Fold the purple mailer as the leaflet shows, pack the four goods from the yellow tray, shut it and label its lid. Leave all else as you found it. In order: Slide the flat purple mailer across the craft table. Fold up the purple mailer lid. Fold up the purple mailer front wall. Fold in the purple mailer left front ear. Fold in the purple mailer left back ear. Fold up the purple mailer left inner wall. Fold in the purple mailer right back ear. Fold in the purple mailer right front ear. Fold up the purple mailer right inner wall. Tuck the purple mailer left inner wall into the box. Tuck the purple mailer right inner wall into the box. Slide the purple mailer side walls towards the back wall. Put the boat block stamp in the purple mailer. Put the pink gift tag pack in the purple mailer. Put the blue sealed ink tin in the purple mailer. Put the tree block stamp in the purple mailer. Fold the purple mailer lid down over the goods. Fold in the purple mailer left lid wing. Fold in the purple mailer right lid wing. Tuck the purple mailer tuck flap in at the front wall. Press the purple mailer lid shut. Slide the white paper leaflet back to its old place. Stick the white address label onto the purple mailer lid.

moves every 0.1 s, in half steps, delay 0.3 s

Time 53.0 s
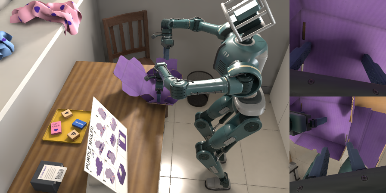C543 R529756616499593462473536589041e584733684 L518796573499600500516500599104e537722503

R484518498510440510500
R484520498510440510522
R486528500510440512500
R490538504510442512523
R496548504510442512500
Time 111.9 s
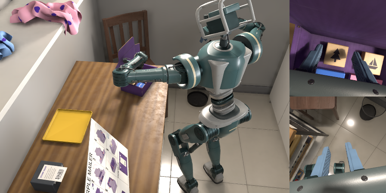C543 R593751664475593528578503563031e678728654 L471783600464591518544500590061e466717522

R463482528503454512500 L591424573498520454500
R461484526503454512503 L593426576499520450494
R463484525505454513500 L594426578500522448500
R466486523506458512500 L588430573499520453500e510480576
R480490515504472508500 L558454546501512468500e508484547
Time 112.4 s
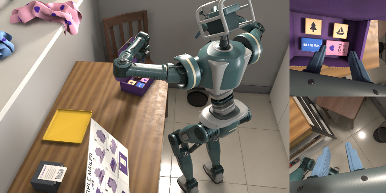C543 R583747671454588515544508590031e678730654 L491758612495598520553486583042e467708529

Le503496517
L501500498
L498500499500500500500
hold
hold
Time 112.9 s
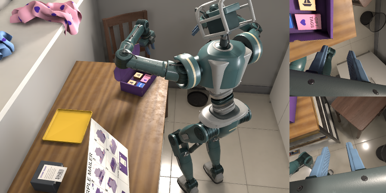C543 R578745675446584504519507598034e674731655 L506747624524595518557471577040e468704544

hold
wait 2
B500500503
B500499513
B499498527
B498498540
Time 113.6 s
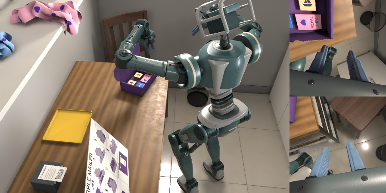C543 R578745675446584505520507598034e674731655 L505747624524596518557472577040e468704544

B498497552
B498497563
B498496570
B498496574
B498496576
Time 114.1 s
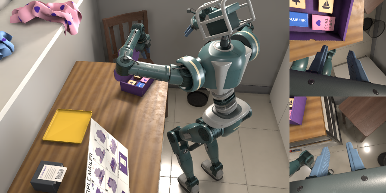C543 R562745671446584498507507600034e663731663 L497747610521596521546472584040e471704529

B498496576
B498496571
B498496565
B499497556
B499498545
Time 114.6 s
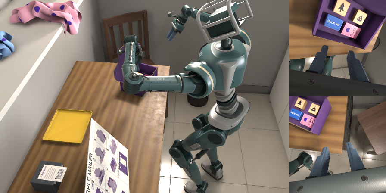C543 R532745656449584483479507598034e632731676 L486747580515595526521471593040e482704495

B499498532
B499499518
hold
hold
hold
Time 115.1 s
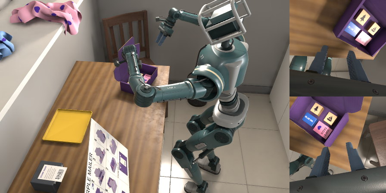C543 R516745643452584474463507593034e608731679 L483747561510595528505471596040e496704474

R500500500
hold
hold
R468498501498478505500 L474478516511476468497
R438496505497456510500 L447454535523452436495
R419498507496446512500 L430444546527442419500
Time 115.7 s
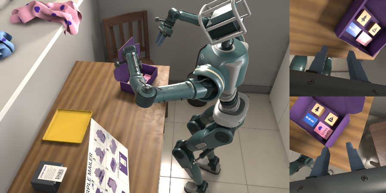C543 R515745643452584474463507592034e607731679 L483747560510596528505472596040e497704473

R422498508497446514500 L430446548527442419500
R428494514497448514500 L435450555528440421500
R431494520497448514500 L436460563527440424500
R438498523499454513500 L443474564525446431500e486554537
R445500525498460511500 L451482563523452438500e491568533
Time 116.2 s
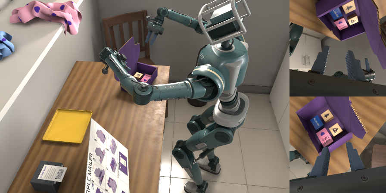C543 R499744644460579454429505570034e593732675 L469735570543571556446470579035e493708481

R459498522499468509500 L463488550518462451500e497564525
R479498512500482504500 L478494527511480472500e499538515
hold
R501502504 L500498500500498500500
hold
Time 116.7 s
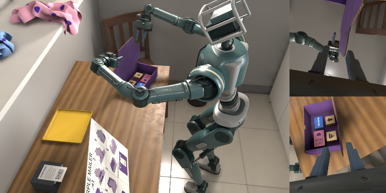C543 R485743649473574438408498539034e571725664 L457729586542533585410501544035e491722491

hold
hold
hold
R503500501
hold
hold
